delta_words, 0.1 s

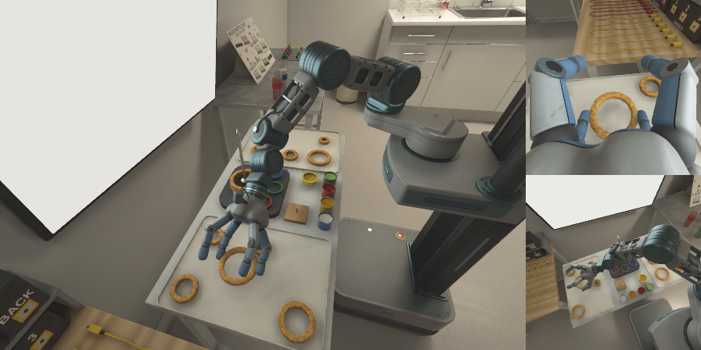R -105 526 280, -34 47 -81, -52 62 58, 132, tips 0 -70 158, 70 0 158, 0 81 157, -81 0 157. Base. Camera 632, -4 67 74, 100 6 0

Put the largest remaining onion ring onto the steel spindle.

R left 2 up 39 away 30 cw 2 close 15t500500500i499500500m500490502r509500502 B500500500
